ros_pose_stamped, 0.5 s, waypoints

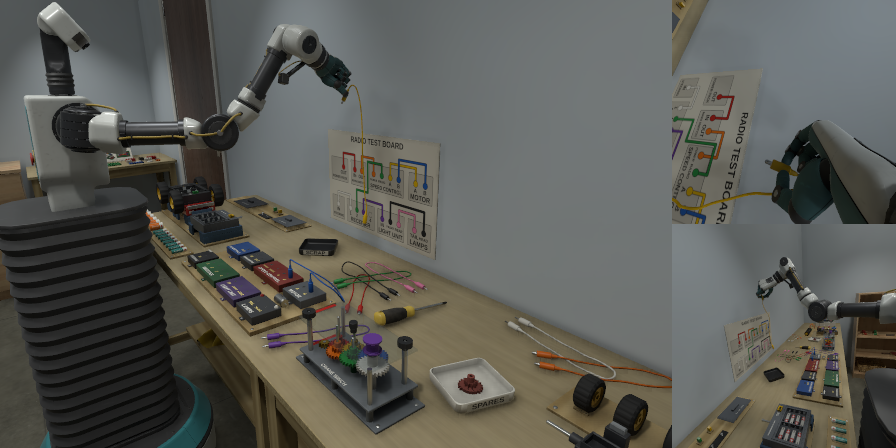R 691 -397 482, 62 -33 -71, 52 85 6, 1, tips 17 35 106, 19 56 108, 6 46 62, -10 43 56, -22 42 51. Base. Camera -102 -1487 533, 53 79 -31, 82 -57 -3
pose: {position: {x: 0.6912, y: -0.3969, z: 0.4822}, orientation: {x: 0.263, y: 0.886, z: -0.076, w: 0.375}}
gripper: {position: 0.0006}
thumb: {thumb_x: 0.0174, thumb_y: 0.0352, thumb_z: 0.1058}
index: {index_x: 0.0187, index_y: 0.0560, index_z: 0.1077}
middle: {middle_x: 0.0064, middle_y: 0.0456, middle_z: 0.0621}
ring: {ring_x: -0.0099, ring_y: 0.0430, ring_z: 0.0558}
little: {little_x: -0.0220, little_y: 0.0424, little_z: 0.0506}
base: {forward: 0.0000, left: 0.0000, turn_left: 0.000}

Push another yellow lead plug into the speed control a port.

pose: {position: {x: 0.6901, y: -0.3976, z: 0.4747}, orientation: {x: 0.264, y: 0.885, z: -0.076, w: 0.375}}
gripper: {position: 0.0001}
thumb: {thumb_x: 0.0187, thumb_y: 0.0454, thumb_z: 0.1005}
index: {index_x: 0.0206, index_y: 0.0450, index_z: 0.1014}
middle: {middle_x: 0.0065, middle_y: 0.0455, middle_z: 0.0622}
ring: {ring_x: -0.0100, ring_y: 0.0429, ring_z: 0.0556}
little: {little_x: -0.0216, little_y: 0.0424, little_z: 0.0507}
